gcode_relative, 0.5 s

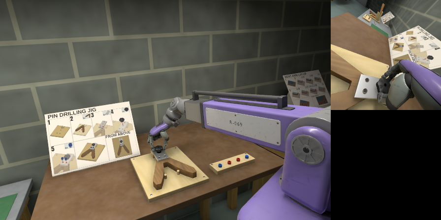R 674 -17 80, -1 0 -100, 69 72 -1, 34, tips 14 22 122, 25 70 123, 7 71 124, -8 28 66, -17 30 57. Base. Camera -18 479 541, 74 -60 -31, -64 -76 -7

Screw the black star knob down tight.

G91 G1 X0.5 Y-0.3 Z0.1 A-0.1 B0.2 C-56.3 S19.1
M100 (ring) 0.2 1.2 -2.6
